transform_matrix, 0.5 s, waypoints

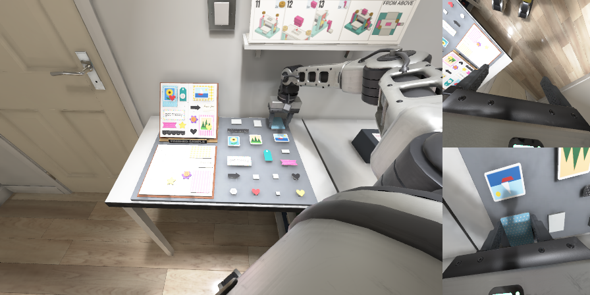R 437 -572 833, 0 0 -100, 60 80 0, 57. L 388 110 1228, 0 0 -100, 0 100 0, 110. Base. Head -35 46. Camera 106 -46 1286, 57 -40 -72, -57 -82 0
right matrix: -0.801 0.599 0.001 0.437 0.599 0.801 -0.001 -0.572 -0.001 0.000 -1.000 0.833; gripper: 0.057
left matrix: -1.000 -0.001 0.001 0.388 -0.001 1.000 0.000 0.110 -0.001 0.000 -1.000 1.228; gripper: 0.110
base: 0.000 0.000 0.000
head: -0.610 0.805

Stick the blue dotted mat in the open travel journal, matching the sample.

right matrix: -0.800 0.600 0.000 0.429 0.600 0.800 0.001 -0.523 0.001 0.001 -1.000 0.850; gripper: 0.051
head: -0.604 0.801
